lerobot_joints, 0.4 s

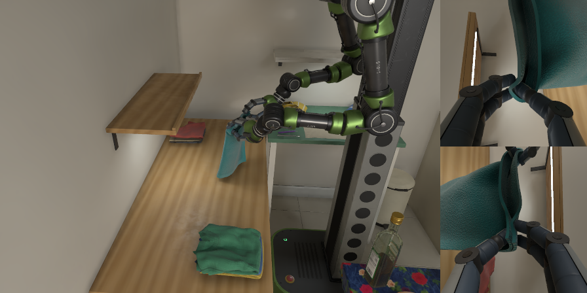R joints -24 -36 124 0 -50 2, 401 -83 288, 90 38 -22, 21 7 98, 0, tips 0 -9 146, 12 8 148, -12 7 147. L joints -3 -24 117 25 -64 -43, 460 72 289, 73 -65 -22, -16 15 -98, 0, tips 0 9 146, 12 -6 147, -12 -6 148. Torso joints 843. Base. Camera 398 1243 891, 8 -86 -51, -100 -9 -1
{"right_j1.pos": -24.0, "right_j2.pos": -36.5, "right_j3.pos": 123.6, "right_j4.pos": -0.5, "right_j5.pos": -49.7, "right_j6.pos": 1.8, "right_grip.pos": 0, "right_thumb_x.pos": 0.0, "right_thumb_y.pos": -9.3, "right_thumb_z.pos": 146.4, "right_index_x.pos": 11.5, "right_index_y.pos": 8.4, "right_index_z.pos": 147.9, "right_middle_x.pos": -11.5, "right_middle_y.pos": 7.2, "right_middle_z.pos": 147.4, "left_j1.pos": -3.4, "left_j2.pos": -23.5, "left_j3.pos": 116.6, "left_j4.pos": 24.6, "left_j5.pos": -64.1, "left_j6.pos": -43.5, "left_grip.pos": 0, "left_thumb_x.pos": 0.0, "left_thumb_y.pos": 9.0, "left_thumb_z.pos": 145.8, "left_index_x.pos": 11.5, "left_index_y.pos": -5.8, "left_index_z.pos": 146.9, "left_middle_x.pos": -11.5, "left_middle_y.pos": -5.6, "left_middle_z.pos": 147.8, "t1.pos": 843.3, "forward.pos": 0.0, "left.pos": 0.0, "turn_left.pos": 0.0}

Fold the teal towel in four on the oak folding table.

{"right_j1.pos": -4.3, "right_j2.pos": -31.7, "right_j3.pos": 123.5, "right_j4.pos": 22.5, "right_j5.pos": -57.7, "right_j6.pos": -36.6, "right_grip.pos": 0, "right_thumb_x.pos": 0.0, "right_thumb_y.pos": 18.7, "right_thumb_z.pos": 130.5, "right_index_x.pos": 11.5, "right_index_y.pos": -13.8, "right_index_z.pos": 136.3, "right_middle_x.pos": -11.5, "right_middle_y.pos": -14.9, "right_middle_z.pos": 136.2, "left_j1.pos": -13.5, "left_j2.pos": -32.1, "left_j3.pos": 123.8, "left_j4.pos": 12.4, "left_j5.pos": -53.3, "left_j6.pos": -19.8, "left_grip.pos": 0, "left_thumb_x.pos": 0.0, "left_thumb_y.pos": -17.6, "left_thumb_z.pos": 130.7, "left_index_x.pos": 11.5, "left_index_y.pos": 14.3, "left_index_z.pos": 136.0, "left_middle_x.pos": -11.5, "left_middle_y.pos": 17.3, "left_middle_z.pos": 135.8, "t1.pos": 843.3, "forward.pos": 0.0, "left.pos": 0.0, "turn_left.pos": 0.0}
